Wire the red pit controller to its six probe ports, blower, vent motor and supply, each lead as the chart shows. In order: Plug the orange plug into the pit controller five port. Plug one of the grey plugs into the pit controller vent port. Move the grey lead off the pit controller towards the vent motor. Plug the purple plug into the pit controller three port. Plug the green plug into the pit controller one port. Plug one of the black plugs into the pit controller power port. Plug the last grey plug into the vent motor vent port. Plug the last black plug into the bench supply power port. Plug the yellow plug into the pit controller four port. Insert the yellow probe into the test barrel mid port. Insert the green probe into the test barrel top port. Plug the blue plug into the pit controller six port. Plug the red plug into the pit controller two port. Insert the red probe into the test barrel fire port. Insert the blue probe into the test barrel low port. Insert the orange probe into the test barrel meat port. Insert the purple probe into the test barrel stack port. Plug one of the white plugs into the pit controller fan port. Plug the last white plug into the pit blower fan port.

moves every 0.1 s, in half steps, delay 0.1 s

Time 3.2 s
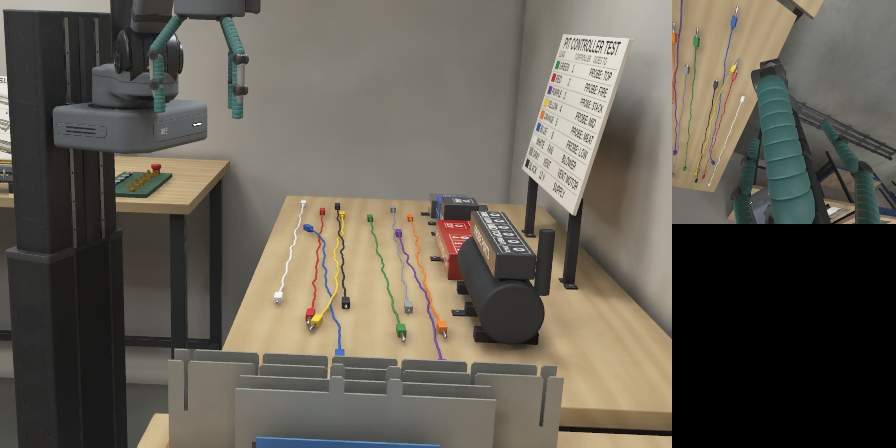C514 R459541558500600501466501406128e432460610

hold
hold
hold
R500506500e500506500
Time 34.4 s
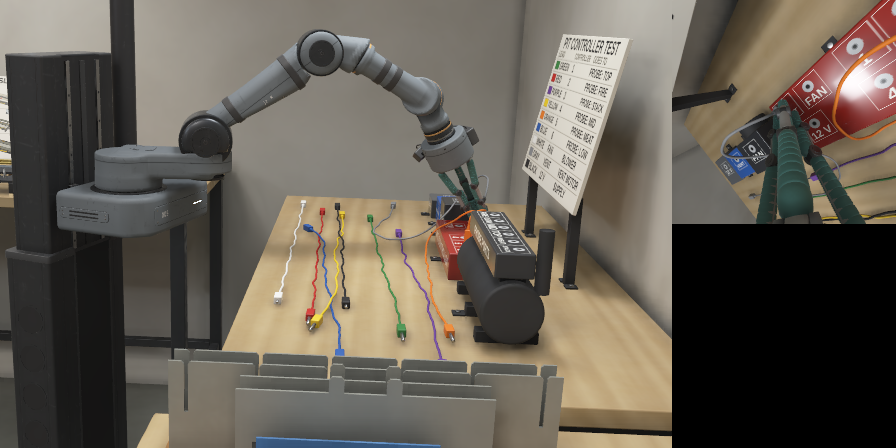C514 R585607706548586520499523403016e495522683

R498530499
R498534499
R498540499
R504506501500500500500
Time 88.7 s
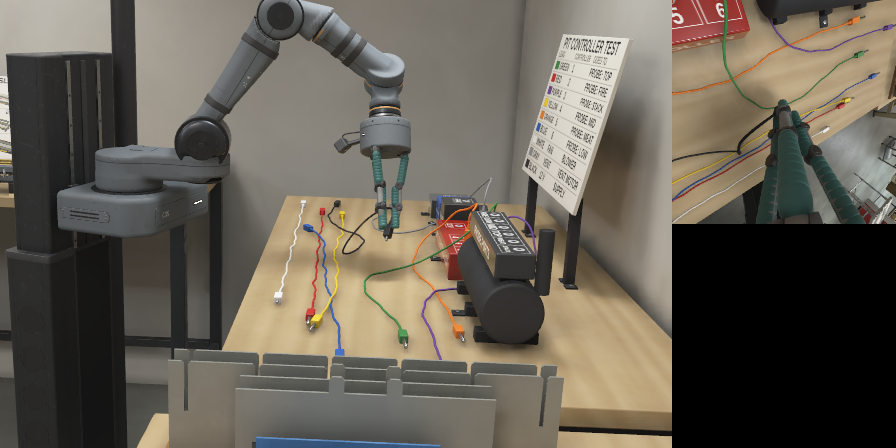C514 R531599647504593462545465418016e476505670

R532480557528518483500
R533480560528518483500
R532480557529518482500
R532480557529518482500
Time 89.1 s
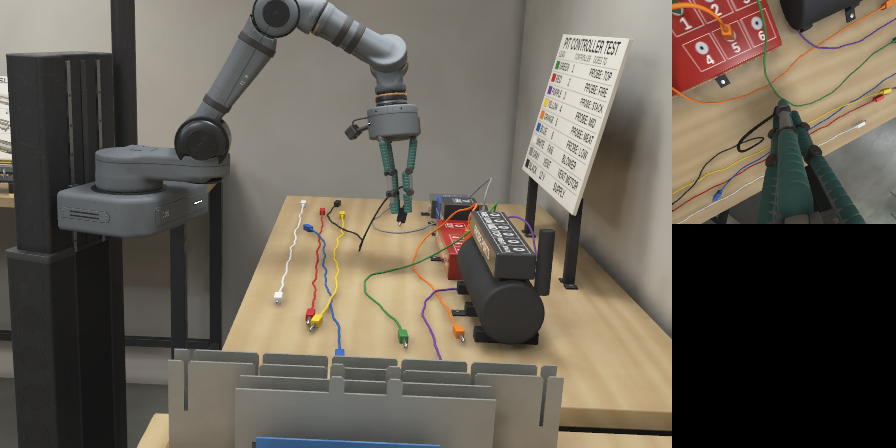C514 R538595660512597481529479407016e474503670

R534480555529518482500
R535482554526516482500
R535484554526516482500
R534488551529518482500
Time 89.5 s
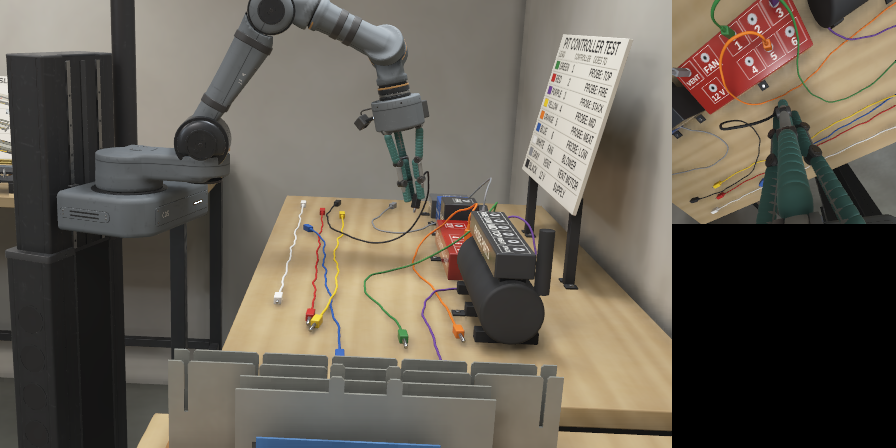C514 R546590673524597499514496401016e472502669

R536488549529518482500
R539490552527518480500
R544494555526516482500
R555504564524514485500
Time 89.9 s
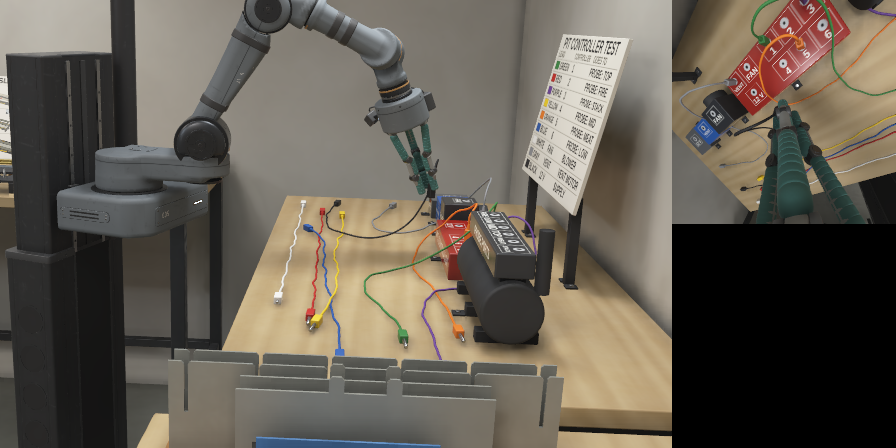C514 R554588684538591515501516401016e470501669

R567516568518512489500
R562532557510506493500
R550542540
R532544521
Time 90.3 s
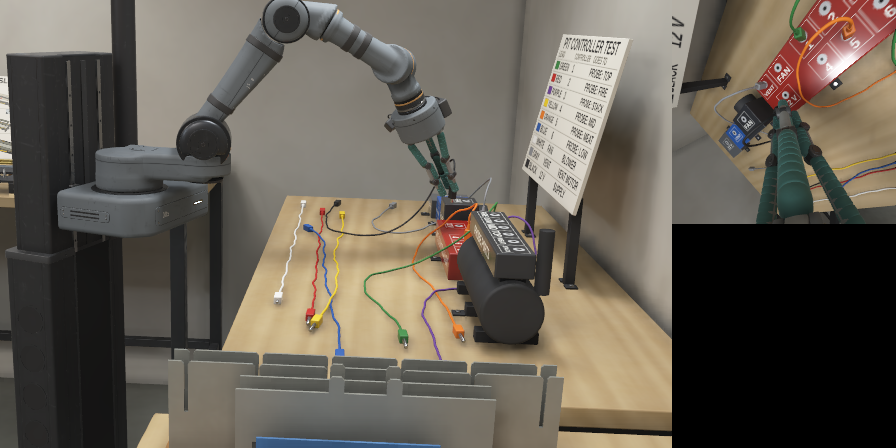C514 R567593697544587522495527404016e478506673

R519540512
R510530507
R505522504
hold
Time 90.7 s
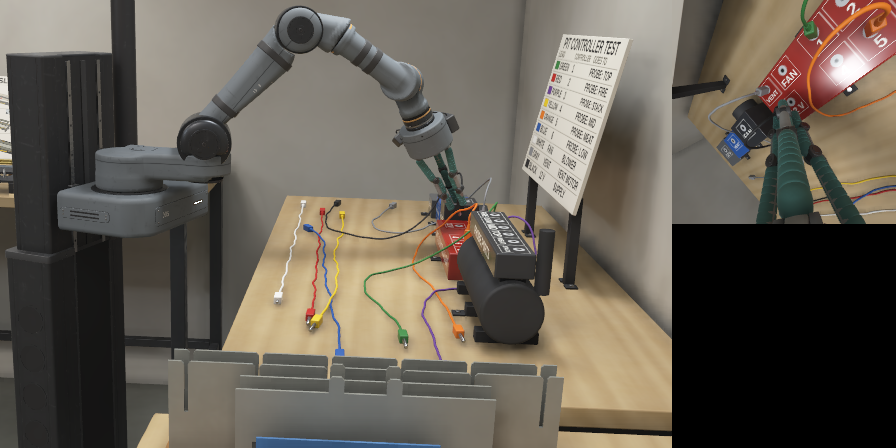C514 R571600700545586522495527404016e484511676

hold
R498500499
hold
hold
R500504500
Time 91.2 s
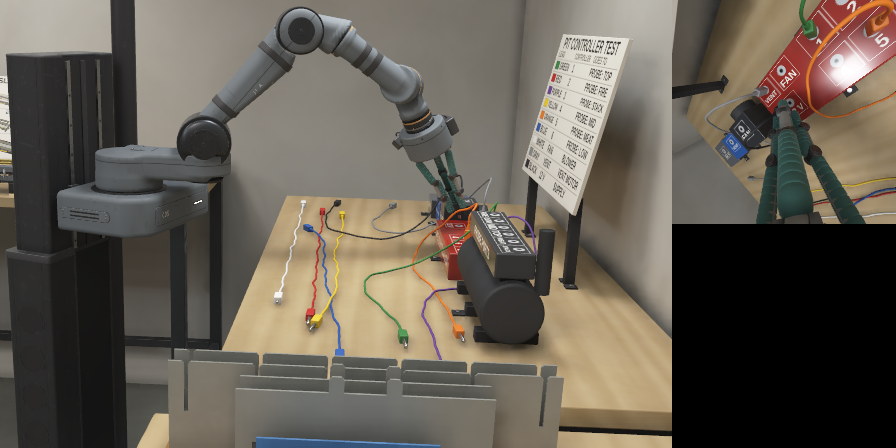C514 R571601700545586522496527404016e485511676

R500506500
R498508499
R498510499
R500510500
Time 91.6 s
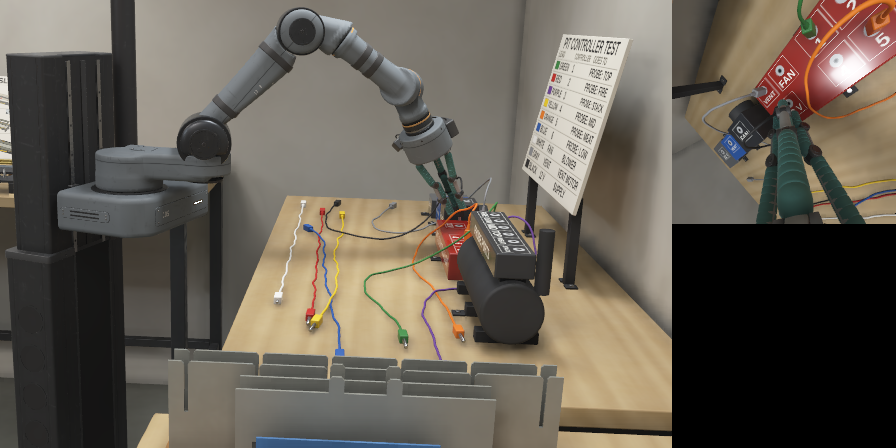C514 R571602700545586522496527404016e485511676

R500510500
R500510500
R500510500
R500510500
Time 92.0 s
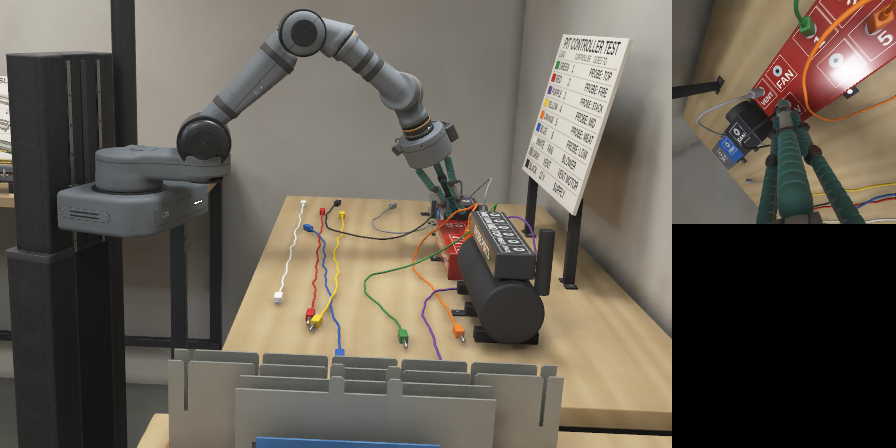C514 R571605700545586522495527404016e486512675

R500510500
R500512500
R500516500
R500518500
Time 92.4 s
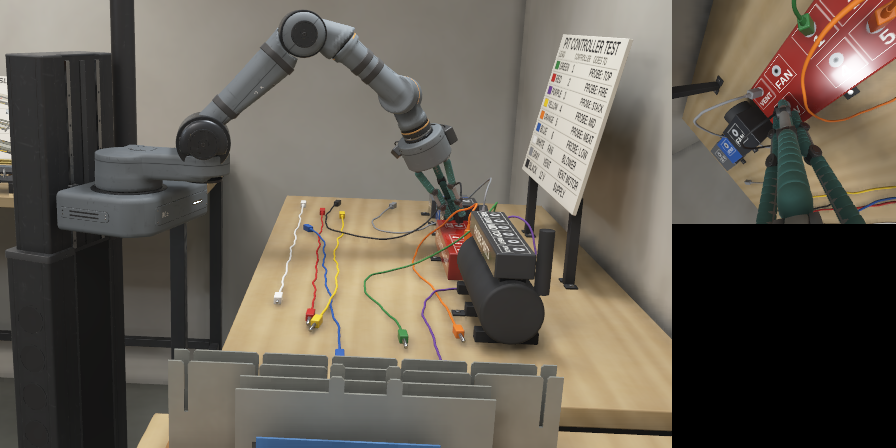C514 R571606700546586522496527404016e487513675

R500522500
R500526500
R500528500
R500532500
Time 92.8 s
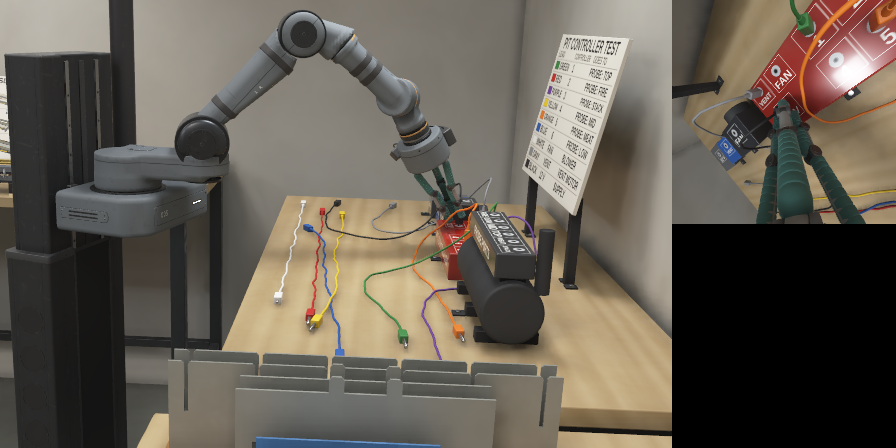C514 R571607700547585523496528404016e487513675

R500536500
R498532499
R498536499
R506506499500500500500
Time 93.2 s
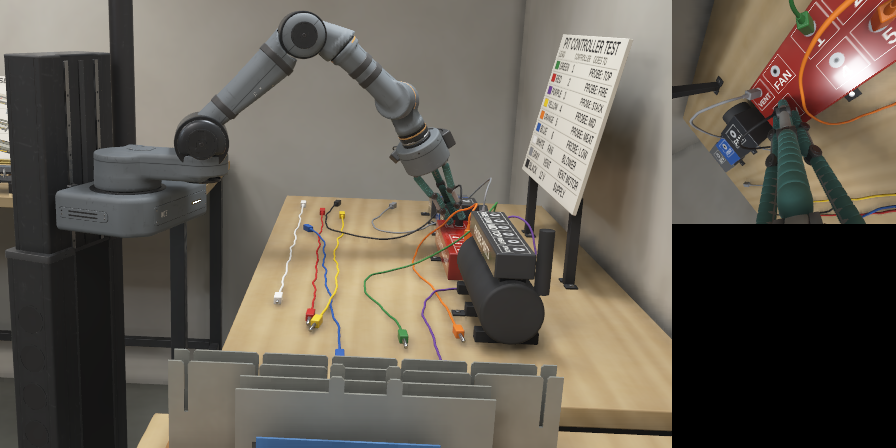C514 R571608700548585523497528404016e487513675

R503504500499500504500
hold
hold
hold
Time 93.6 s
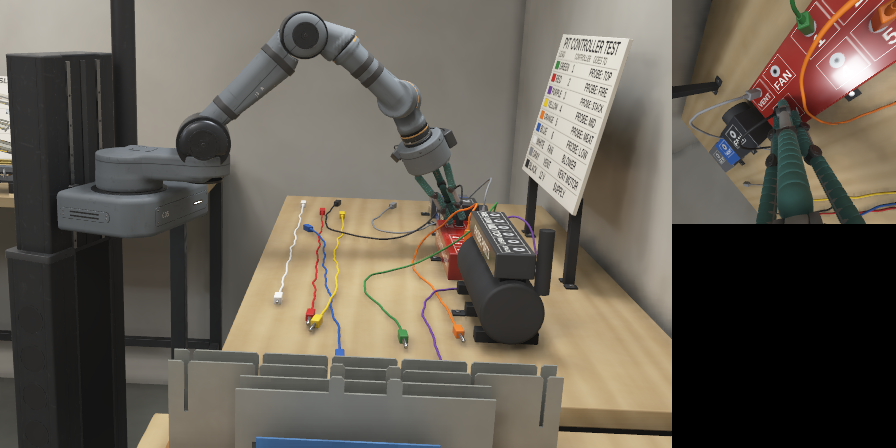C514 R571608700547585523496527404016e487513675

hold
R502502501
hold
hold
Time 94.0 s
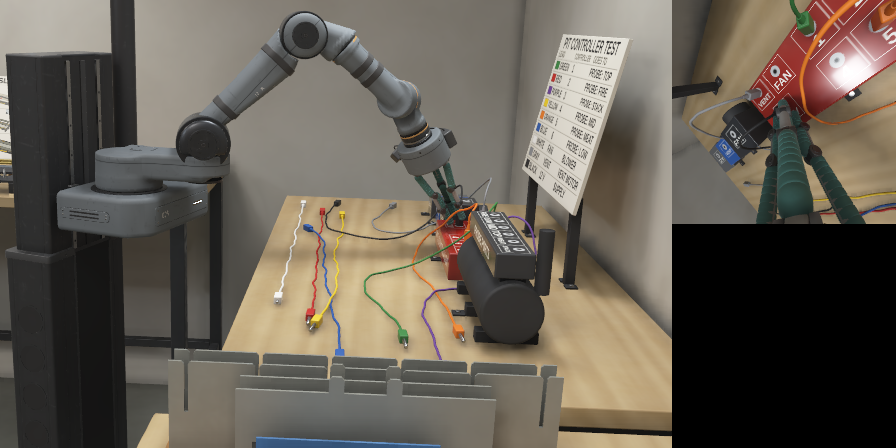C514 R571608700547586523496527404016e487513675

hold
hold
R500500500
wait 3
R500500500500500500511
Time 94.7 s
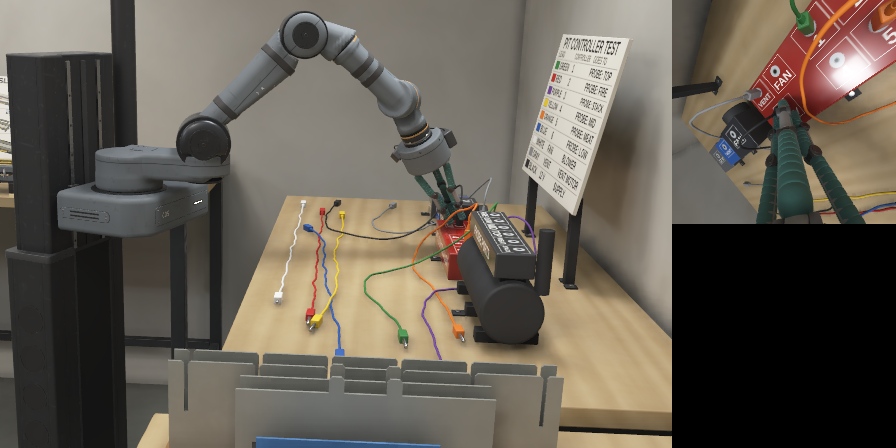C514 R571608700547586523496527404016e487513675

hold
hold
hold
R497496500
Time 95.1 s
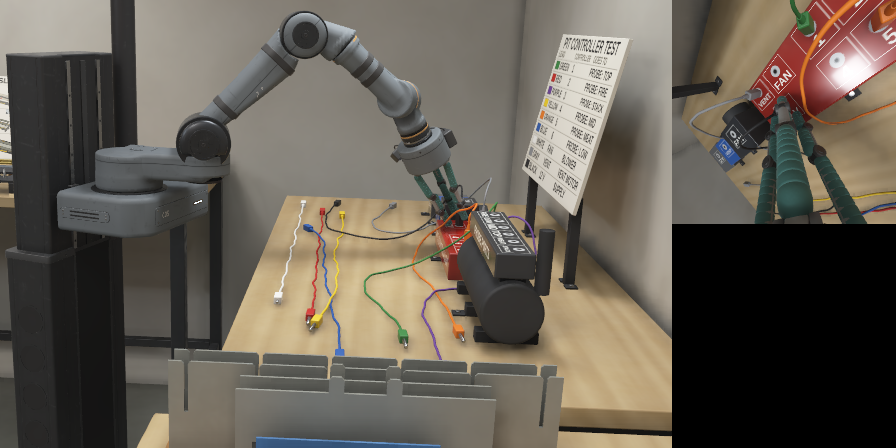C514 R571608700547586523496527404027e487513675

R487482498499500504500
R474466498
R462448507
R451436518502502501500
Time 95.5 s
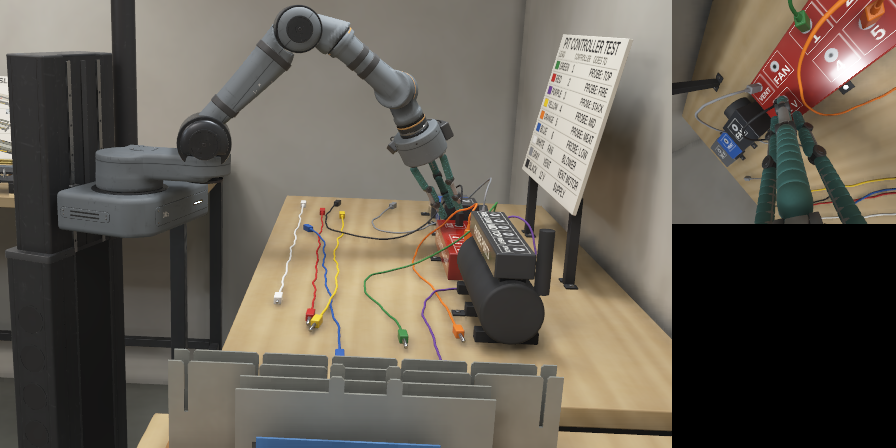C514 R567602700545586522496527404027e484510675

R446432535505510506500
R445440546510516513500
R456458549516520519500
R466472545519524522500
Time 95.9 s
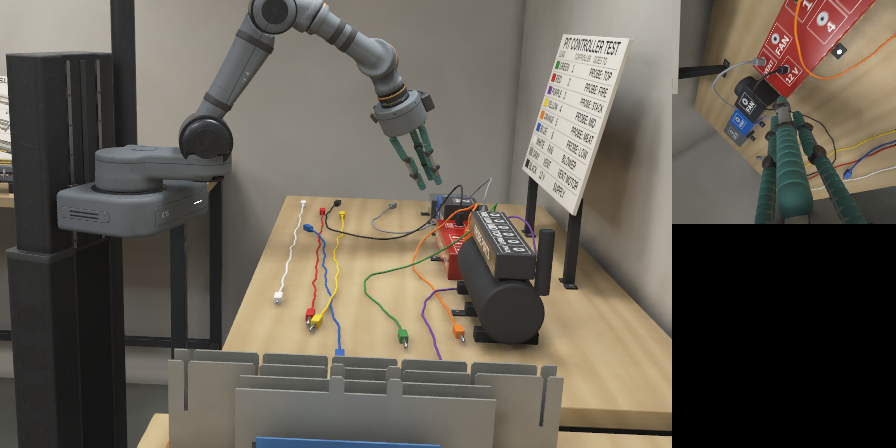C514 R556588708542588524486532406027e471502678

R476482539519526522500
R477488538518526519500
R480490537518526519500
R482490537518526519500
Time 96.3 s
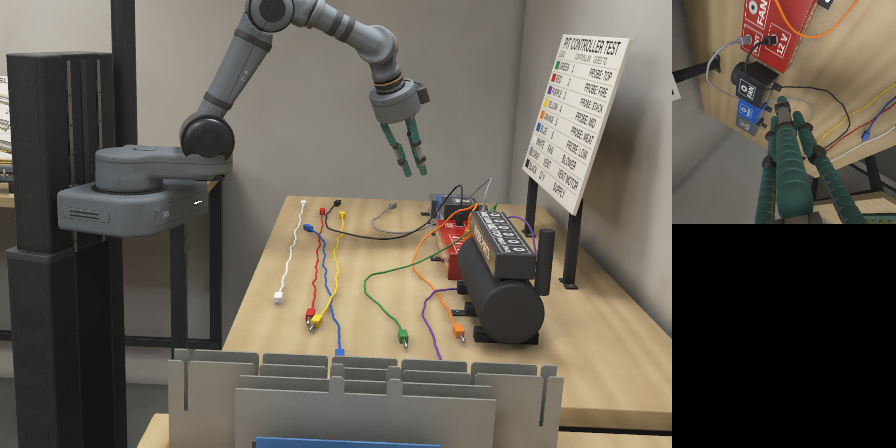C514 R550584716534590529462541417027e469501682

R482496537518526519500
R483498540520526520500
R484498541520526520500
R486500539518526519500
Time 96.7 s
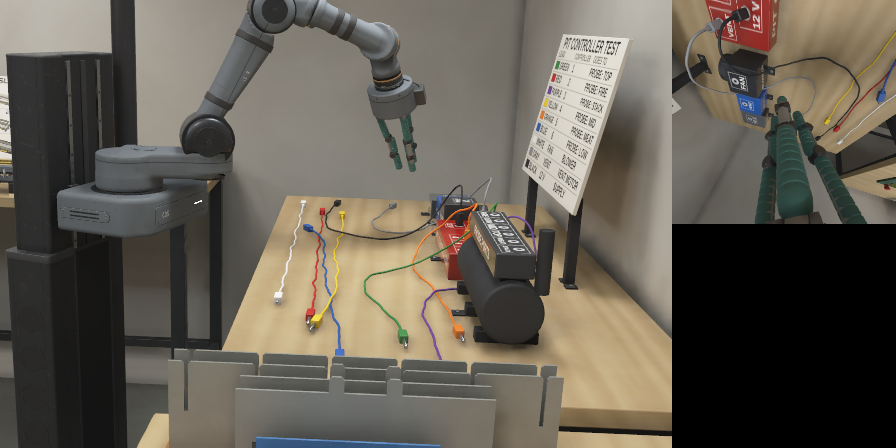C514 R546583725526590536440544433027e470502685

R486502542518526519500
R488504543518526519500
R489508542520524517500
R490508543520524517500
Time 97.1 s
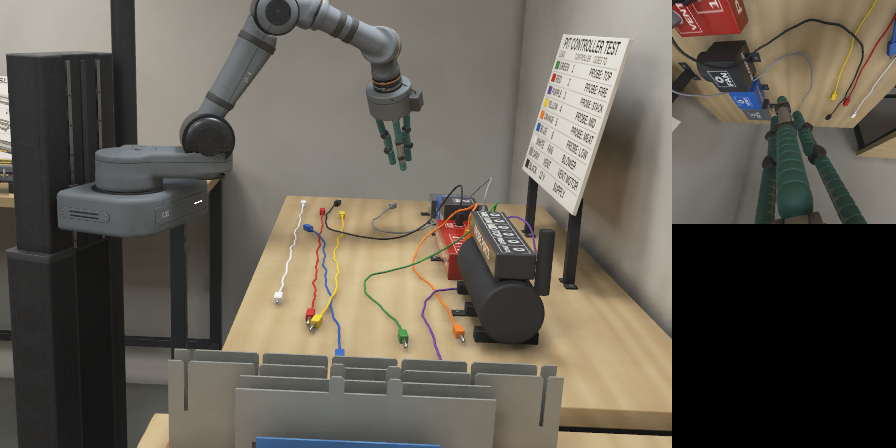C514 R543584734521588543422542453027e472503688

R492508541520526517500
R493510542520526517500
R492514544518526519500
R493514542518526519500
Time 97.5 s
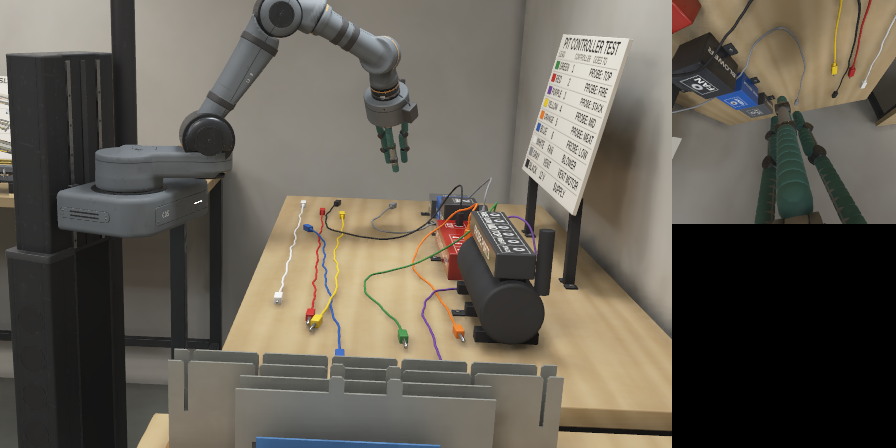C514 R540586744518584552409535476027e473504690

R493514542521524518500
R494514541521524518500
R497514540521524518500
R499516542520524517500
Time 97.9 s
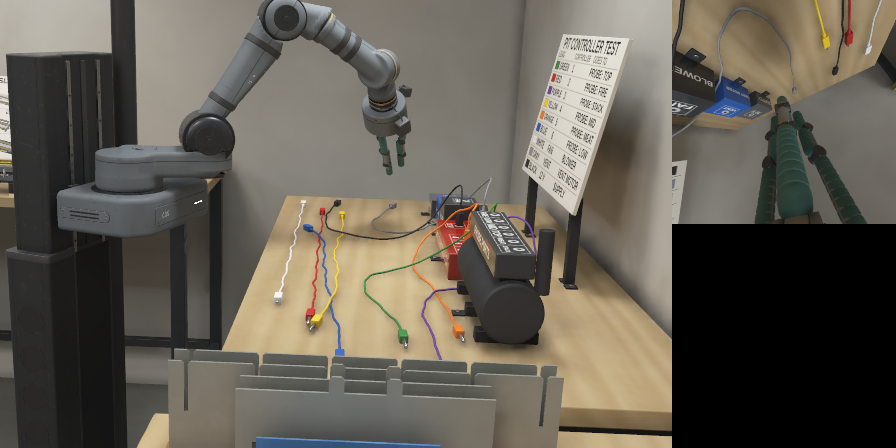C514 R539589753517578561402522499027e475505693

R497516540520524517500
R497516540521526518500
R498516539521526518500
R501516538521524518500
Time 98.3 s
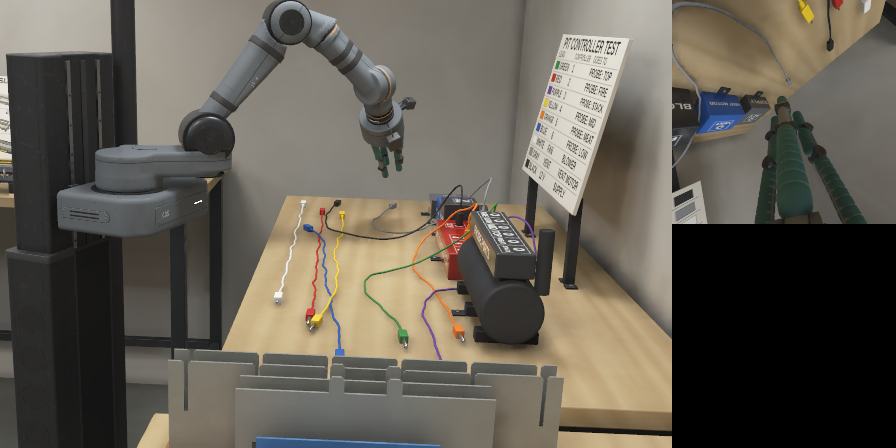C514 R538593762519570569402506520027e477507696

R502516537521524518500
R501518536520524520500
R498518536518524519500
R501516536520526517500
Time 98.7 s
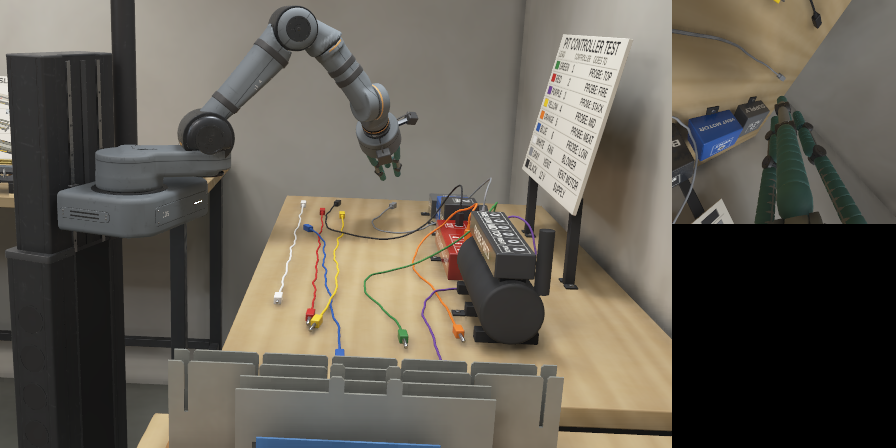C514 R538597770522562575408487538027e480510700

R501518536521524518500
R502520537520524520500
R503526540518526519500
R501532548518524516500
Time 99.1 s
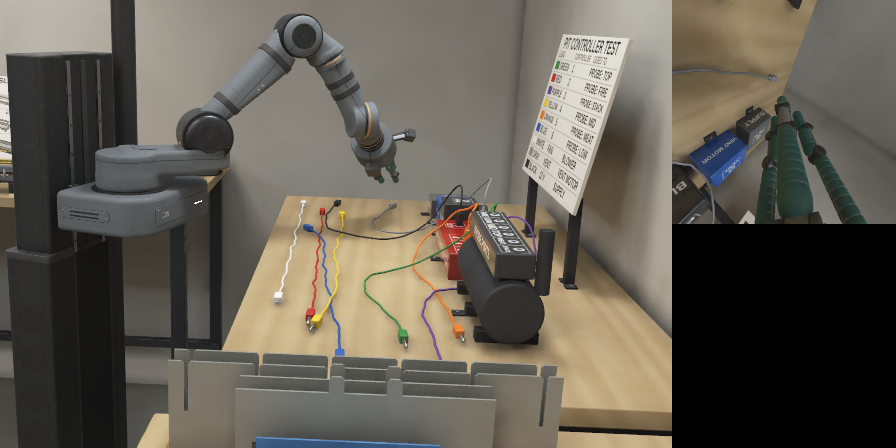C514 R539601778528555579420467551027e483514706

R502542551513516512500
R504546545507510508500
R502544531
R500536520
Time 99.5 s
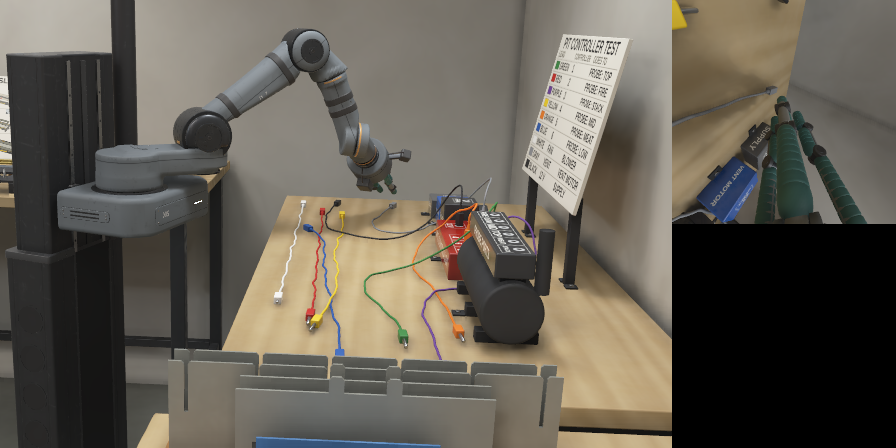C514 R539611789532551580429456556027e486522715

R501526508
R500518503
hold
hold
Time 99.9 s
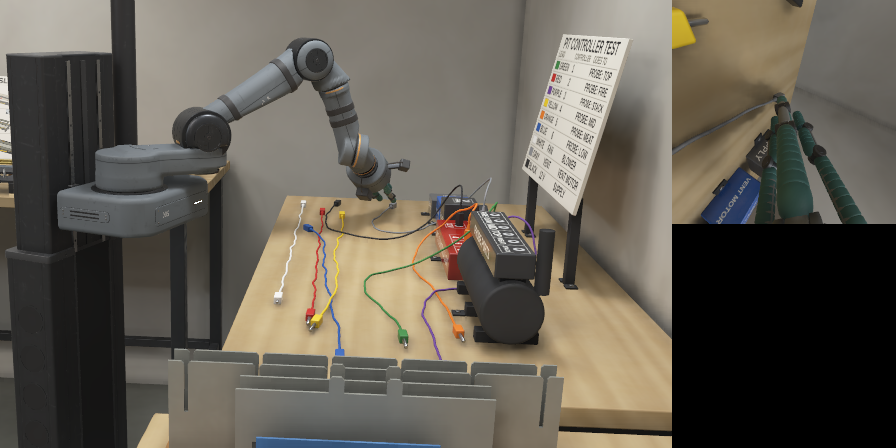C514 R539616791532551580429457556027e489527719

R500500500
hold
R502500504
R506500515
R512504527501498498500
